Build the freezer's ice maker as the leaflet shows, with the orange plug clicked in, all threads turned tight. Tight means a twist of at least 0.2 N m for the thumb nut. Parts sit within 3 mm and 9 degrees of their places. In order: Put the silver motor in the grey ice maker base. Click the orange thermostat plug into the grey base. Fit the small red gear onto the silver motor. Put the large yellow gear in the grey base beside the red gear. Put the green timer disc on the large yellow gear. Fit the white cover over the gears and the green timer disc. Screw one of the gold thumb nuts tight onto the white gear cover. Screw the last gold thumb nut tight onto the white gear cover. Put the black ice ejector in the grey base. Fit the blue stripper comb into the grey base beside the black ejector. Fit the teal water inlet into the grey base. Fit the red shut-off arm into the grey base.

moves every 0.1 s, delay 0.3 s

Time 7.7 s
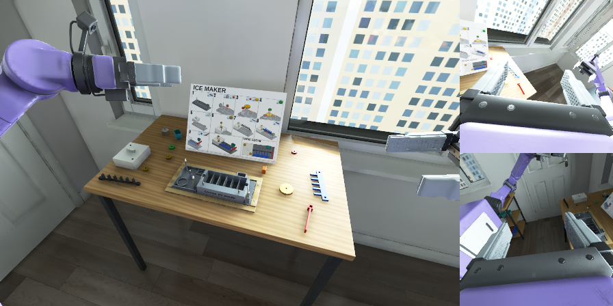C539 R557554309403517518520510598094e625572221 L468541358593517534538460416094e372576284

hold
R505505493498501498500 L500510498498499503500
R513513483494504495500 L500525494495498508500
R524523470489507491500 L500544490492496513500
R533532459485510487500 L500556486490494517500
R540538453482513485500 L499563484488493519500
R543541451480515484500 L498565484488492520500
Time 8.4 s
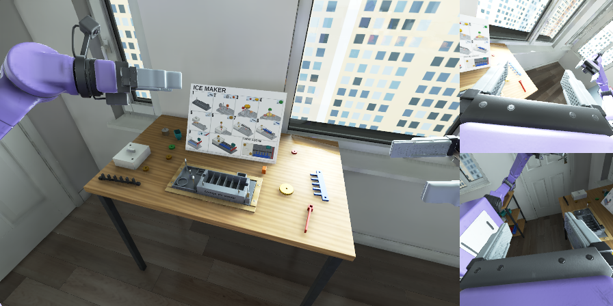C539 R561557305405522520524514596094e626573215 L468547356591524534542460419094e372577283

R544543455478518484500 L498564486488491521500
R545545459475520485500 L498561487489491521500
R546546466473522486500 L499555490489490521500
R546547472472525487500 L499549492490490521500
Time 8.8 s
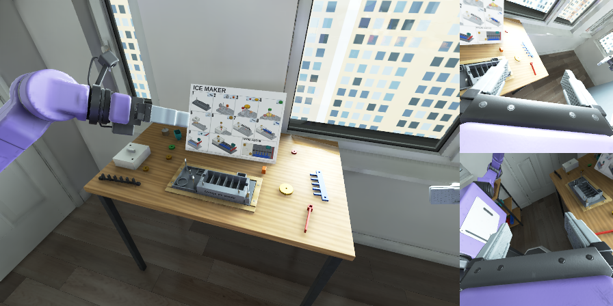C539 R573569290413541528541527587094e625575196 L468567352580547537556460428094e371582281

R546546478472527487500 L500541495491490522500
R545546482472530488500 L500536497492490522500
R545544486473532489500 L501532498493489522500
R544543488474534490500 L503532498492488521500
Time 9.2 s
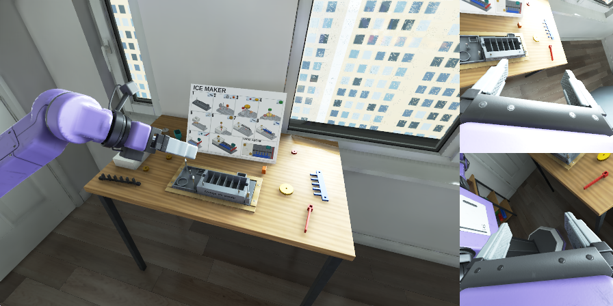C539 R587584280429562534566542563094e621578183 L468583349563567538572468439094e371580282

R543540489476535490500e493499485 L506533496492488521500
R543538488478536490500e493498485 L508535494492488520500
R542534486481536490500e493497485 L509535493493488520500
R543530484482537489500e491498486 L509534493494488519500
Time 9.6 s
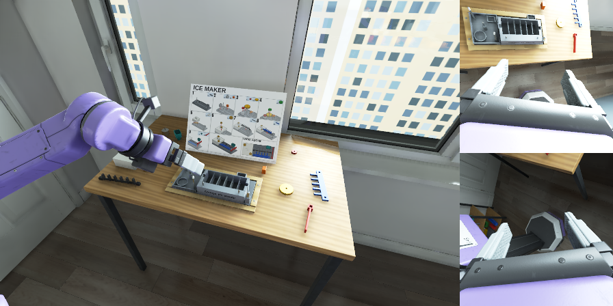C539 R601598276449578535586546521094e618580177 L468594348540583538585481451094e375571289

R542525480484538489500e490497484 L507526494495491515500
R543519477486539488500 L504516496497494509500
R542513472488539488500
R540507468489538487500 L499501499500499501500
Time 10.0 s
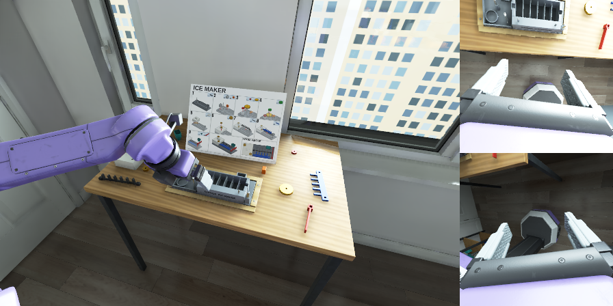C539 R615608271472590533590536476094e616579172 L471605346517592536593497463094e383560297

R539500464490537486500
R539495461492536485500
R540491458494536485500e482492480
R539488456495535484500
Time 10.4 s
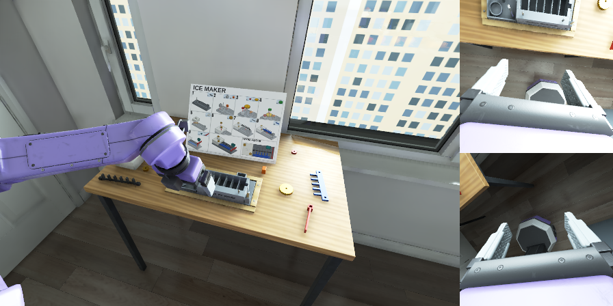C539 R628611261498596528575520437094e612578166 L471606346513593535594500465094e385559299

R535487458497533485500
R531488463498528485500
R522491474499520489500
R513495485500512493500
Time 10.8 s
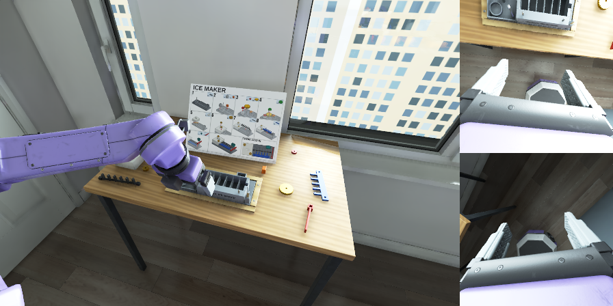C539 R640608248523596518547505412094e606575160 L471606345513593535594500465094e385559299

R505498494500505497500
hold
hold
R500500500 B501500501
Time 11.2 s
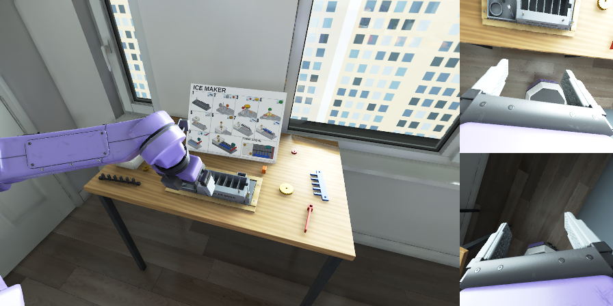C539 R646606241535593512531501405094e602575157 L471606345513593535594500465094e385559299

B506500509
B517500524
R500500503 B529501543
L500502504 B539502558
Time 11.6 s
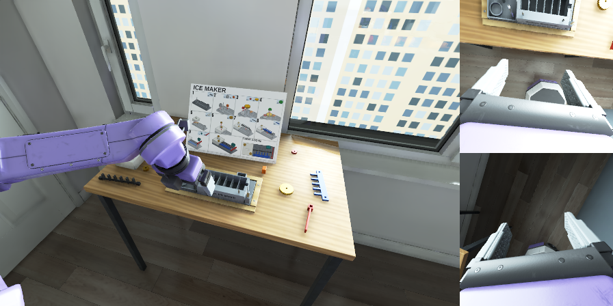C539 R646606241535593512531500405094e602575157 L471606346513593535594500465094e385559299

L499503505 B546503568
R499500503 B551503573
R499499501 B552504576
B551504574
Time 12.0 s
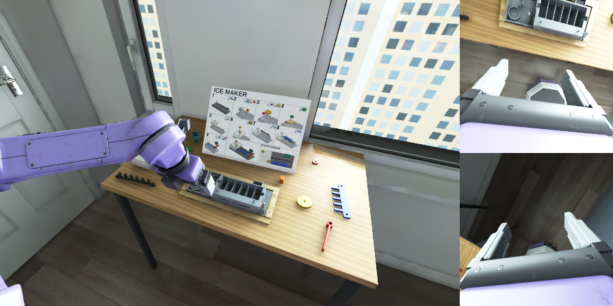C539 R645606241535593512531500405094e602575157 L471606345513593535594500465094e384559299

B547503568
B540502555
B530502543
R499499496 B519501528
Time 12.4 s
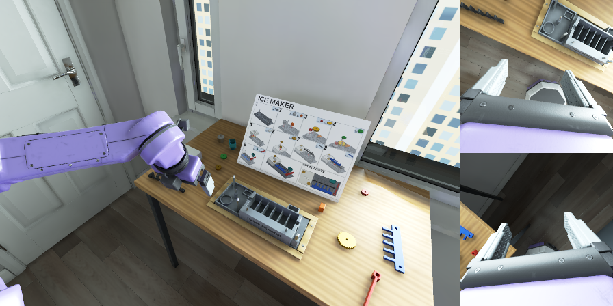C539 R646606242535593511531500405094e603575157 L471606345513593535594500465094e384559298

R499499495 L500498496
R500499495 L501498497
hold
hold
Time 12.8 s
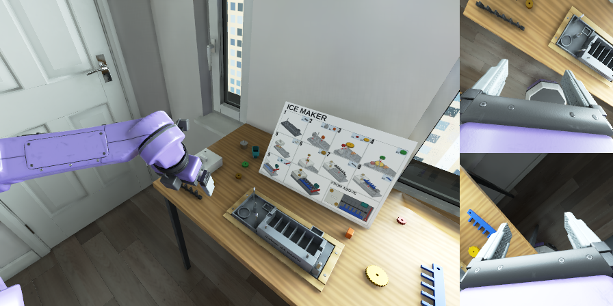C539 R646606241535593511531500405094e603575156 L471606345513593535594500465094e385559297

hold
hold
hold
hold
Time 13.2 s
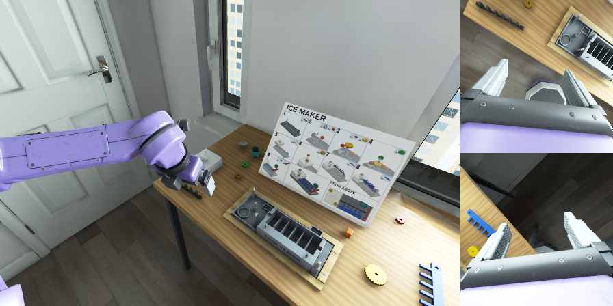C539 R646606241535593512531500405094e602575157 L471606346513593535594500465094e385559299

R500500499
hold
hold
B502500499
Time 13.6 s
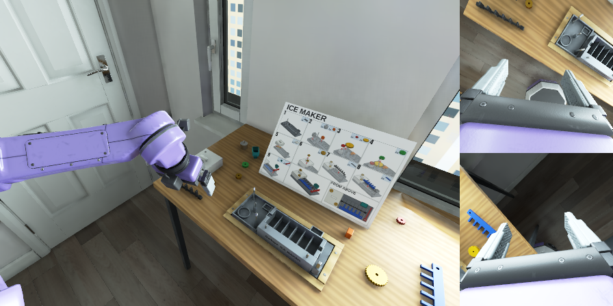C539 R646606241535593512531500405094e603575157 L471606346513593535594500465094e385559299

B510500495
B524500488
B540499480
B553498472
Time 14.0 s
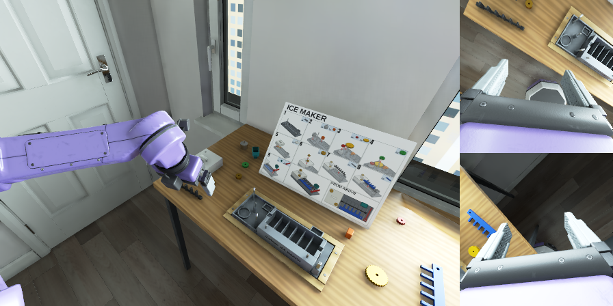C539 R646606241535593512531500405094e603575158 L472606346513593536594500465094e385559300

B561498469
R502501501 L502501502 B564498470
B561498471
B554498474
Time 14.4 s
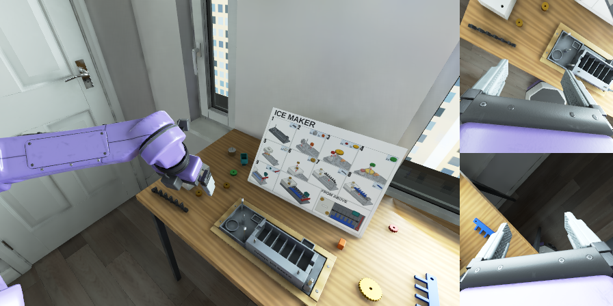C539 R646606241535593512531500405094e603575156 L471606345513593535594500465094e385559298

B542499480
B528499488
R498499498
hold
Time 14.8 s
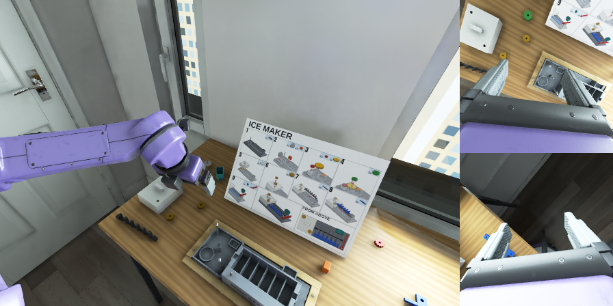C539 R646606241535593511531500405094e602575156 L471606345513593535594500465094e385558298

L498498496
hold
hold
hold
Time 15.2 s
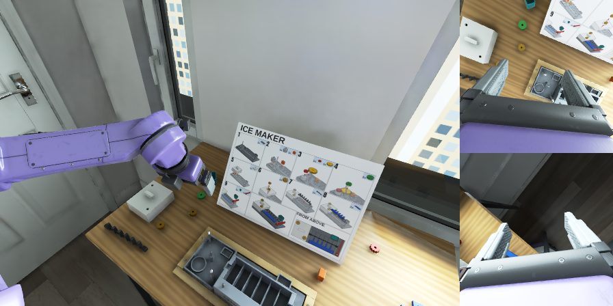C539 R646606241535593512531500405094e603575157 L472606346513593535594500465094e385559299

hold
hold
hold
hold
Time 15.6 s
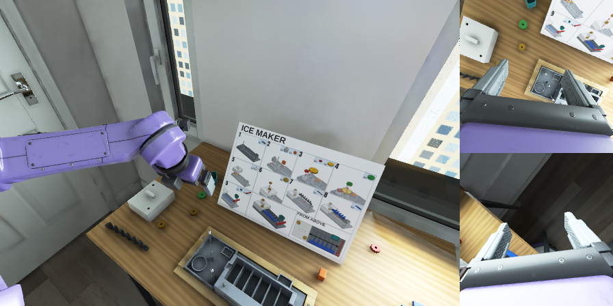C539 R646606241535593512531500405094e602575156 L471606345513593535594500465094e385559298

L500501503
L499507513499499500500
L497514526499497500500
L495522542498496501500
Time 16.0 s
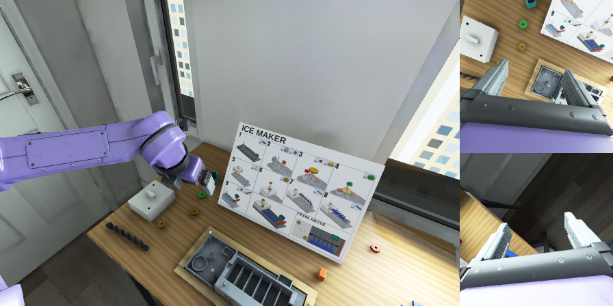C539 R646606241535593512531500405094e602575157 L471606346513593535594500465094e385559299

L494528554498495501462
L494532561498495501500
L494534564498494501500
L493534564499494500500
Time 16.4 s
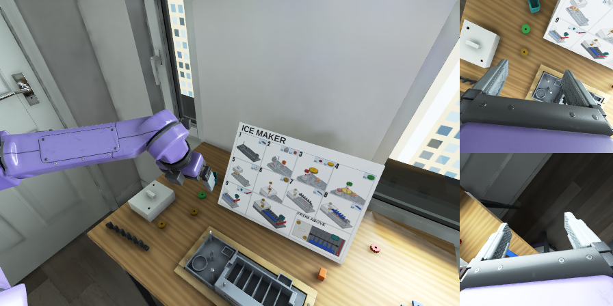C539 R646606241535593512531500405094e603575157 L470611356511593534595500468073e388558302

L493533565499494500500
L493533565500494500500
L494533565500494500500
L494534565501494500500
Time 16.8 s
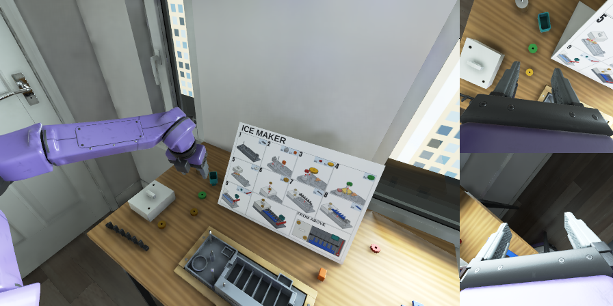C539 R646606241535593512531500405094e602575157 L468622376508594532597500475056e397559310

L494534565501494500500
L494534564501494500500
L494535561501494500500
L495535548
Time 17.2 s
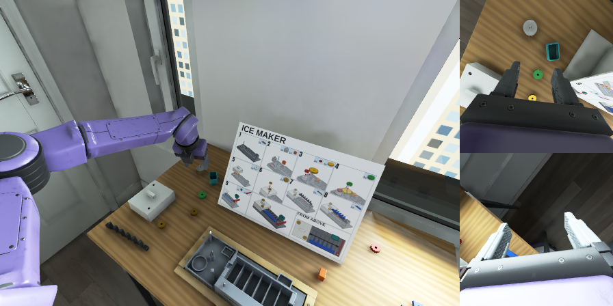C539 R646606241535593512531500405094e602575157 L467633397506595532598500481056e409563318

L497534533501497500500
L498524518
hold
L500504503
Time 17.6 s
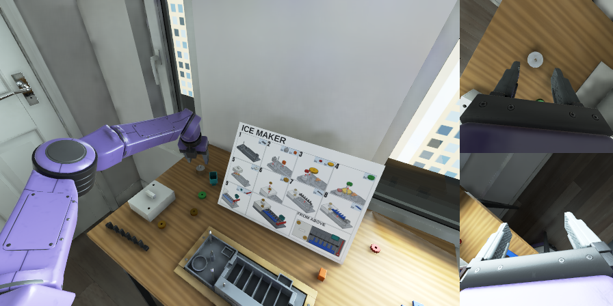C539 R646606241535593512531500405094e602575157 L465644413504595532599500486056e423572324

hold
hold
L502507501501500499500
L504513503
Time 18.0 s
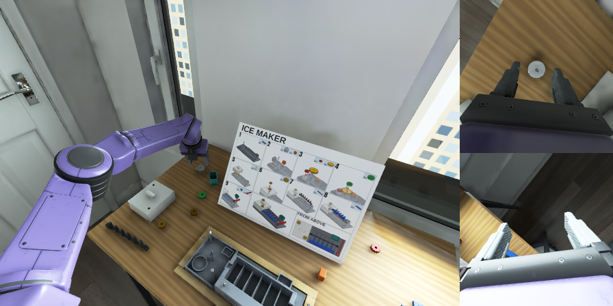C539 R646606241535593512531500405094e602575157 L465647415504595532599500487056e425575325

L503520502501499499500
L502522502
L501523501
L500521501
L500515500
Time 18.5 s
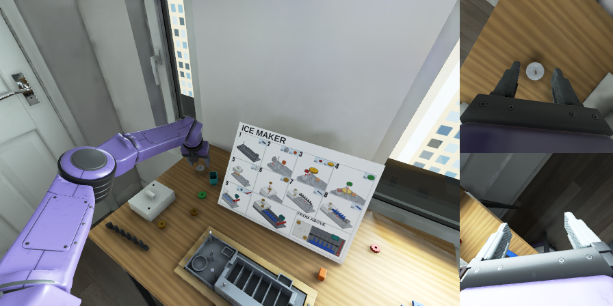C539 R646606241535593512531500405094e603575157 L466651416505594533599500487056e427578325

hold
hold
hold
hold
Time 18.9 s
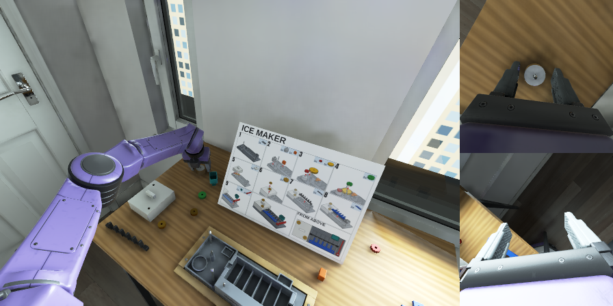C539 R646606241535593512531500405094e602575157 L466658416504594533599500488056e428581326

L500500500500500500460
L500500500500500500460
L500500500500500500460
L500499500500500500490
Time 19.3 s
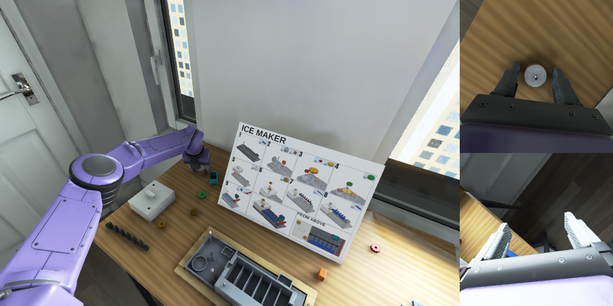C539 R646606241535593512531500405094e602575157 L466658416505594533599500488051e428581326

L500499500500500500490
L500499500500500500490
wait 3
L500500500
hold
hold
L500486497500502500500
L500473491500505501500
L500463475500512504500
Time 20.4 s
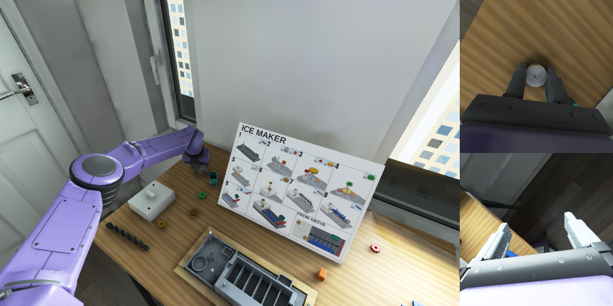C539 R646606241535593512531500405094e602575157 L466658416505594533599500488034e428581326

L500463455500521507500
L500468439501528509500
L499473431501532510500
L500477428500533510500
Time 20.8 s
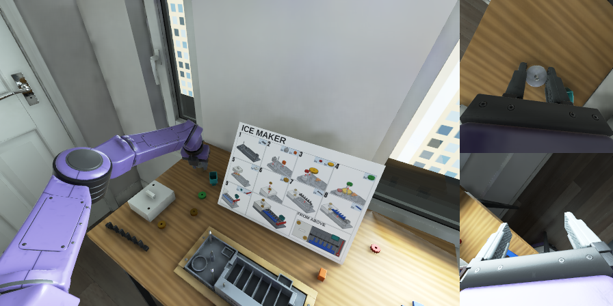C539 R646606241535593512531500405094e602575157 L466649410505594534597503478034e420573324

L500479428500533510500
L502483427498534509500
L504489426497535507500
L508498424494537505500
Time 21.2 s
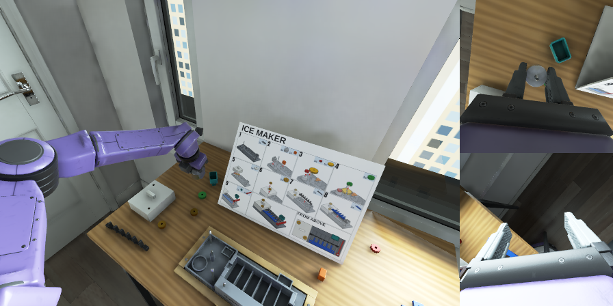C539 R646606241535593512531500405094e603575157 L466641389506594533583514446034e404564316

L511505424491538502500
L513510423490539499500
L513512423490539497500
L514512422491539496500
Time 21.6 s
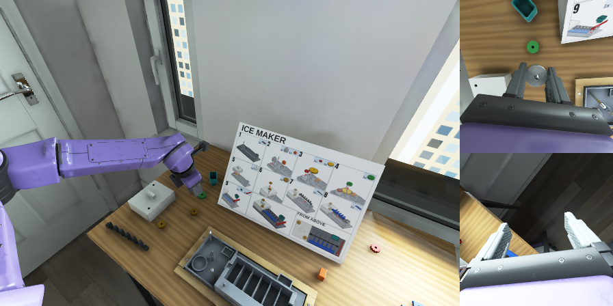C539 R646606241535593512531500405094e603575157 L467638366512596526555515418034e393563308

L514512423492539494500
L514512423493538493500
L513514427494536491500
L510519441495529492500
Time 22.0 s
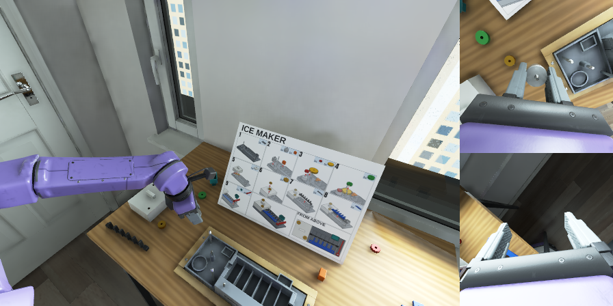C539 R646606241535593512531500405094e603575157 L472642342523597509517506402034e386567302

L507522458497521494500
L504519477498512496500
L502511489
hold
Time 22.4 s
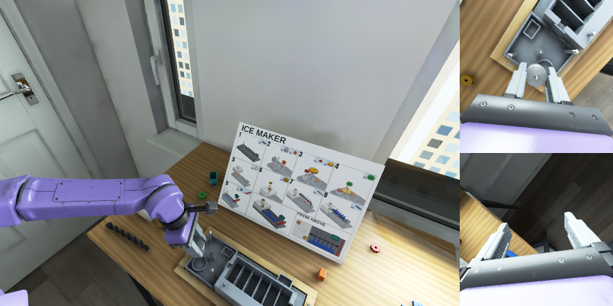C539 R646606241535593512531500405094e603575157 L475647322532595495483500401034e382571299

hold
hold
hold
L499502501500493501500
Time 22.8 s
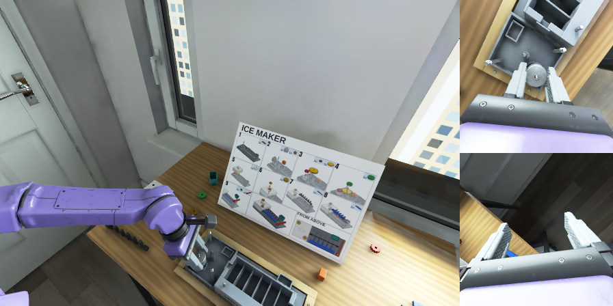C539 R646606241535593512531500405094e602575157 L475650319533594492478500402034e381572298

L499504502500486501500
L499506503500483501500
L499507502500484500500
L500510502500489500500
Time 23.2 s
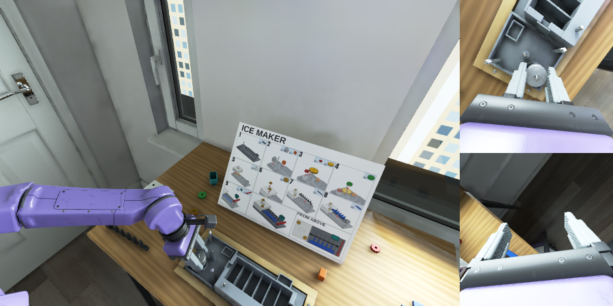C539 R646606241535593512531500405094e602575157 L475651319533594494484500401034e381572298

L500512500
L500510500
hold
hold
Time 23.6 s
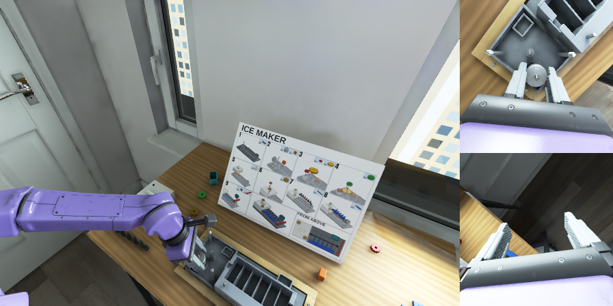C539 R646606241535593512531500405094e603575157 L475654320533594499498500400034e381573298

hold
hold
L499505500
L499509500
L500513500
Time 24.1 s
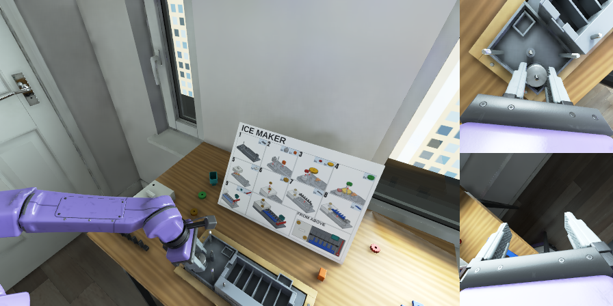C539 R646606241535593512531500405094e602575157 L475655320533594499499500400034e381573299

L500515500e503504505
hold
hold
hold
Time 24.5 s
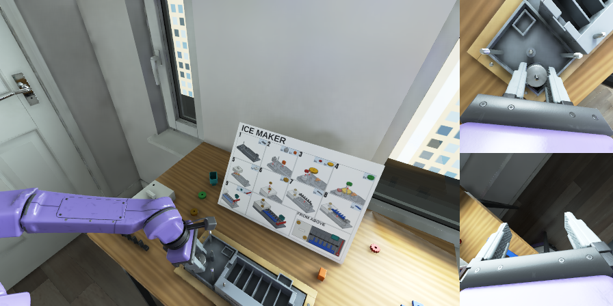C539 R646606241535593512531500405094e603575157 L475656321533594500499500400035e382574300

hold
hold
L500509500
L500505500
L500501500
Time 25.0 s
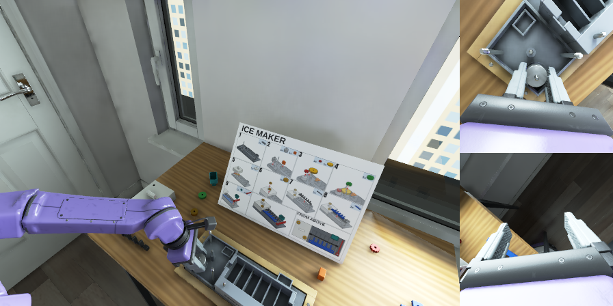C539 R646606241535593512531500405094e602575158 L475656321533594500499500400034e382575300

L500498499
hold
hold
hold
hold
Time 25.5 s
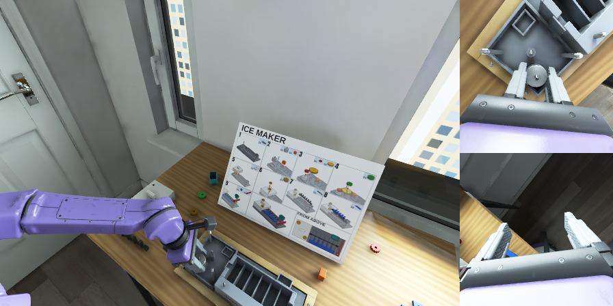C539 R646606241535593512531500405094e602575157 L475656320533594499499500400034e381574298

L500498500500500499510
L500498500500500499505
hold
hold
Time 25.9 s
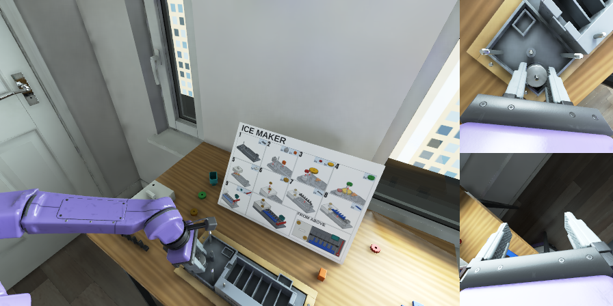C539 R646606241535593512531500405094e602575157 L475656320533594500499500400043e381574299

L499493500
L500480500
L505465500500499501500
L514454500501495502500
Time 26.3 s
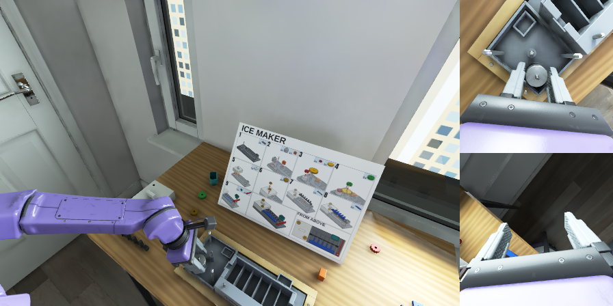C539 R646606241535593512531500405094e602575157 L475655320534594499499500400039e381575298

L529457500503489504500
L546471500505483505500
L558487500506479505500
L566498499505476504500
